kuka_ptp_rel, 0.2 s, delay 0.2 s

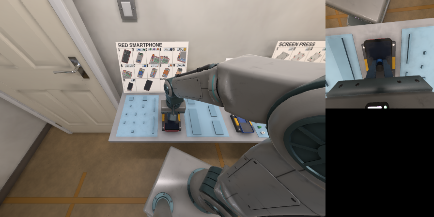R joints -76 4 -26 129 2 48 23, 276 268 48, 0 0 -100, -44 90 0, 19. Torso joints 405. Base. Head 26 55. Camera -11 182 552, 52 25 -82, 44 -90 0

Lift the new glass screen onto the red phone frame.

PTP_REL {A1 0.09, A2 0.38, A3 0.05, A4 0.19, A5 0.24, A6 -0.52, A7 -0.20}
GRIP(0.1)
